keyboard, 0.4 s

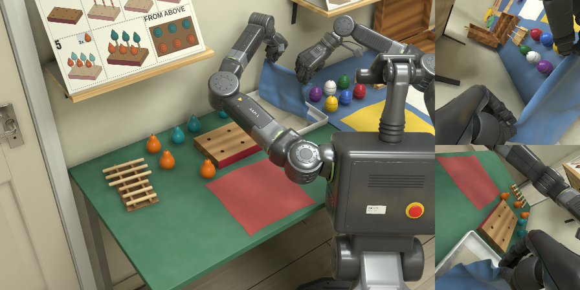R 306 895 1481, -17 96 24, -82 0 -57, 0, tips 15 43 123, 22 52 126, 6 51 125, -13 47 122, -27 49 109. L 202 896 1632, -19 94 27, -82 0 -57, 0, tips 14 -37 124, 21 -50 125, 2 -48 125, -13 -47 122, -28 -49 110. Base. Camera 1083, 0 62 78, 100 0 0

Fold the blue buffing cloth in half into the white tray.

R> a14 f16 s9 L> a14 f16 s9
